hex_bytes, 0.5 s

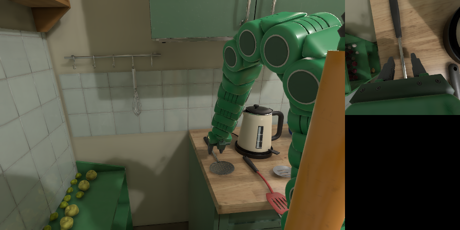R 193 478 793, -4 89 45, 100 0 9, 44. Camera 513, -1 35 94, 100 3 0

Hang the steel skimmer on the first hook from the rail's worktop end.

7D77F38A280080080086E
